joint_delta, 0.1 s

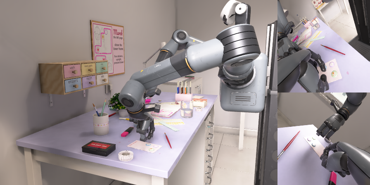R joints 120 20 -131 94 45 22 65, 472 190 42, -1 12 -99, -8 99 12, 0, tips 35 77 95, 30 110 121, 6 40 65, -13 38 59. L joints 100 110 -115 122 137 -60 -83, 397 334 41, 0 1 -100, 2 100 1, 0, tips 17 -35 108, 25 -58 109, 6 -44 75, -13 -40 67. Torso joints 495. Base. Camera 155 1147 376, 31 -94 -17, -95 -31 -2

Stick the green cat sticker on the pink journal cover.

R474412468332445637542500t500500500i500499500m500500500r500500500 L501499501500500499502500t500500500i500500500m500500501r500500500 B500500500
